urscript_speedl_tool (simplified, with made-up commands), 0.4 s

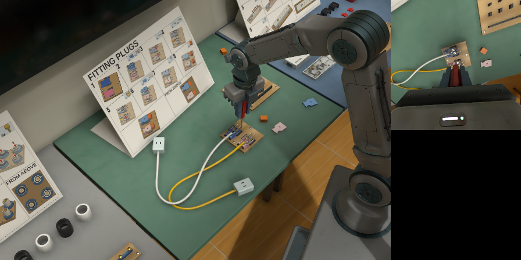R 116 1049 968, 0 100 0, 84 0 54, 20. Base. Camera 1932, -2 76 65, 100 2 0

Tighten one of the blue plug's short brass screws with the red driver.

speedl(in_tool([0.045, -0.008, 0.002, 0.01, 0.00, -2.00]), a=5)
rq_move(221)
set_base([0.000, 0.000, 0.000])
